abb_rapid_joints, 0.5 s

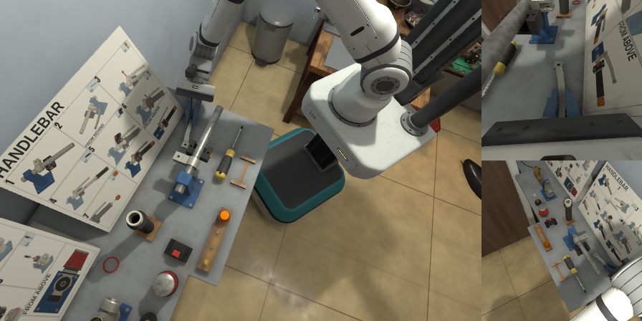R joints 46 50 110 -108 -55 -156, 517 -224 17, 52 58 -63, 74 -67 0, 11. Torso joints 497. Camera 685 174 745, -30 -26 -92, -85 52 13
MoveAbsJ [46.1,50.4,110.3,-108.5,-55.1,-156.1], vmax, fine, tool0;
g_MoveTo 11.5;
Set_torso [496.9];

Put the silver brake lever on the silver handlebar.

MoveAbsJ [46.9,47.8,111.9,-109.8,-55.7,-155.3], vmax, fine, tool0;
g_MoveTo 0.0;
